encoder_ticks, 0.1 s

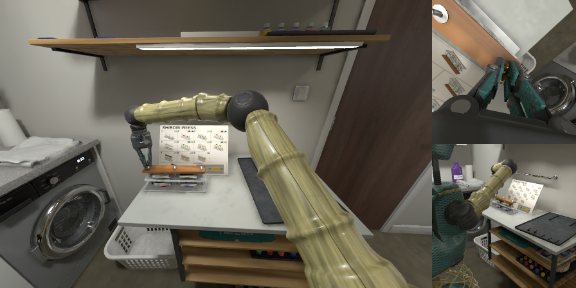R joints 120 -1 64 68 -52 -80 -136, 806 210 155, 0 0 -100, -24 97 0, 12. Torso joints 457. Base. Camera 141 -17 538, 89 -16 -43, -18 -98 0
3410,2036,2773,2818,1455,1139,504,12,457,0,0,2048

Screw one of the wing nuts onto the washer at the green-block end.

3408,2036,2772,2819,1454,1141,505,7,457,0,0,2048
